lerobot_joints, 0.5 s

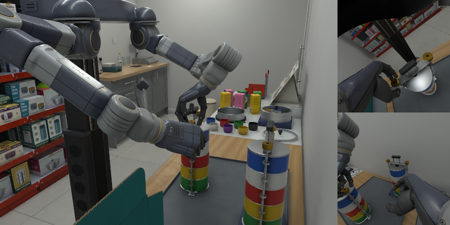R joints 79 95 -125 94 0 35 125, 446 -259 288, -8 71 -70, 98 20 9, 24, tips 15 19 125, 15 74 125, 6 43 74, -10 40 66, -21 39 59. L joints -8 67 -60 60 88 -115 -107, 390 -63 286, 4 0 -100, 100 7 4, 29, tips 15 -25 124, 24 -69 125, 6 -69 125, -10 -42 60, -22 -40 54. Torso joints 782. Base. Camera 660 -882 575, -38 88 -29, 92 39 -2
{"right_j1.pos": 79.4, "right_j2.pos": 94.8, "right_j3.pos": -125.4, "right_j4.pos": 93.7, "right_j5.pos": 0.0, "right_j6.pos": 34.7, "right_j7.pos": 125.4, "right_grip.pos": 25, "right_thumb_x.pos": 15.1, "right_thumb_y.pos": 19.4, "right_thumb_z.pos": 124.8, "right_index_x.pos": 15.1, "right_index_y.pos": 74.2, "right_index_z.pos": 125.5, "right_middle_x.pos": 6.5, "right_middle_y.pos": 43.1, "right_middle_z.pos": 74.1, "right_ring_x.pos": -9.8, "right_ring_y.pos": 40.2, "right_ring_z.pos": 65.8, "right_little_x.pos": -21.0, "right_little_y.pos": 39.0, "right_little_z.pos": 59.3, "left_j1.pos": -8.3, "left_j2.pos": 67.1, "left_j3.pos": -59.7, "left_j4.pos": 59.7, "left_j5.pos": 88.2, "left_j6.pos": -115.2, "left_j7.pos": -107.1, "left_grip.pos": 30, "left_thumb_x.pos": 14.8, "left_thumb_y.pos": -25.1, "left_thumb_z.pos": 124.2, "left_index_x.pos": 24.3, "left_index_y.pos": -69.0, "left_index_z.pos": 125.4, "left_middle_x.pos": 6.1, "left_middle_y.pos": -68.9, "left_middle_z.pos": 125.1, "left_ring_x.pos": -9.7, "left_ring_y.pos": -42.3, "left_ring_z.pos": 59.8, "left_little_x.pos": -21.9, "left_little_y.pos": -39.7, "left_little_z.pos": 54.0, "t1.pos": 781.7, "forward.pos": 0.0, "left.pos": 0.0, "turn_left.pos": 0.0}

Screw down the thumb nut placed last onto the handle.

{"right_j1.pos": 79.4, "right_j2.pos": 94.9, "right_j3.pos": -125.4, "right_j4.pos": 93.8, "right_j5.pos": 0.0, "right_j6.pos": 34.7, "right_j7.pos": 125.4, "right_grip.pos": 25, "right_thumb_x.pos": 15.0, "right_thumb_y.pos": 19.8, "right_thumb_z.pos": 124.4, "right_index_x.pos": 15.3, "right_index_y.pos": 73.6, "right_index_z.pos": 125.5, "right_middle_x.pos": 6.5, "right_middle_y.pos": 43.4, "right_middle_z.pos": 73.9, "right_ring_x.pos": -9.9, "right_ring_y.pos": 40.2, "right_ring_z.pos": 65.7, "right_little_x.pos": -20.9, "right_little_y.pos": 39.0, "right_little_z.pos": 58.7, "left_j1.pos": 3.0, "left_j2.pos": 66.5, "left_j3.pos": -65.1, "left_j4.pos": 76.1, "left_j5.pos": 89.9, "left_j6.pos": -98.3, "left_j7.pos": -72.5, "left_grip.pos": 30, "left_thumb_x.pos": 14.9, "left_thumb_y.pos": -24.6, "left_thumb_z.pos": 124.2, "left_index_x.pos": 23.3, "left_index_y.pos": -69.0, "left_index_z.pos": 125.4, "left_middle_x.pos": 5.4, "left_middle_y.pos": -68.4, "left_middle_z.pos": 125.1, "left_ring_x.pos": -9.7, "left_ring_y.pos": -40.6, "left_ring_z.pos": 65.3, "left_little_x.pos": -21.2, "left_little_y.pos": -39.2, "left_little_z.pos": 58.9, "t1.pos": 781.2, "forward.pos": 0.1, "left.pos": -0.1, "turn_left.pos": 0.0}
